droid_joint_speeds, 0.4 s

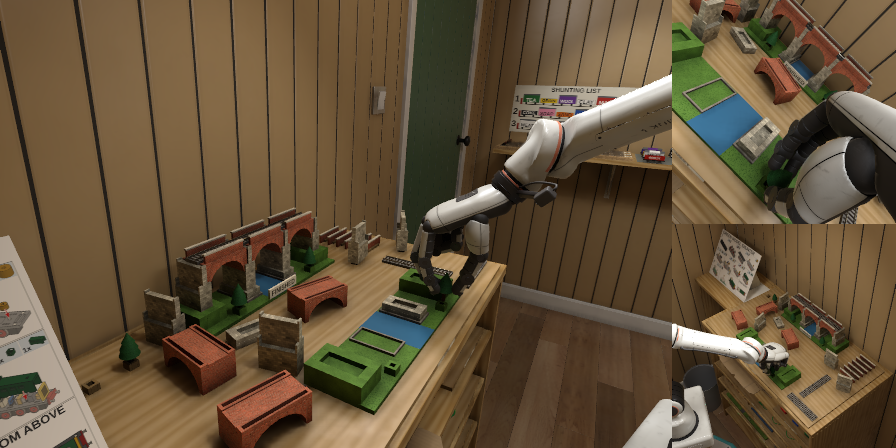R joints 6 -13 131 30 44 -80, 501 62 69, 2 2 -100, 82 57 3, 19, tips 21 45 177, 33 84 178, 9 85 178, -14 61 80, -31 59 72. Torso joints 423. Base. Camera 72 667 417, 74 -59 -32, -62 -79 2

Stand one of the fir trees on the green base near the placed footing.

[-0.01, 0.01, -0.01, 0.00, -0.01, 0.01, 0.97, 0.000, 0.000, 0.000, 0.000, 0.000, 0.000, 0.000, 0.000, 0.000, 0.000, 0.000, 0.000, 0.000, 0.000, 0.000, 0.000, 0.000, 0.000, 0.000]
